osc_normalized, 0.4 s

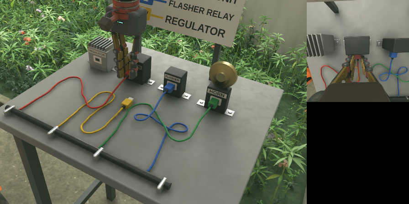R 688 60 54, 1 0 -100, 16 -99 0, 18. Camera 163 -429 509, 63 47 -62, 62 -78 4

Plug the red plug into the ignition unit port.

[-0.006, -0.004, 0.003, -0.002, 0.002, 0.006, 0.55]
